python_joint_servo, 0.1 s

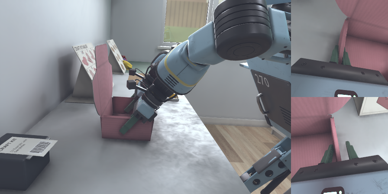R joints 109 29 -96 99 40 -83 73, 617 -153 33, 58 -21 -78, -1 -97 25, 39. L joints 131 20 -125 100 -129 55 -81, 615 97 38, 61 -1 -79, -2 -100 0, 8. Torso joints 365. Base. Camera 573 792 343, -3 -96 -27, -100 1 6
right.servo_j([1.902, 0.504, -1.676, 1.724, 0.695, -1.450, 1.277])
right.gripper.move(0.039)
left.servo_j([2.294, 0.356, -2.182, 1.748, -2.259, 0.968, -1.409])
left.gripper.move(0.008)
torso.move(0.365)
base.move(0.000, 0.000, 0.000)

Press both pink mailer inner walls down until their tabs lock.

right.servo_j([1.902, 0.512, -1.683, 1.741, 0.663, -1.457, 1.289])
left.servo_j([2.294, 0.369, -2.185, 1.749, -2.261, 0.955, -1.416])
left.gripper.move(0.000)
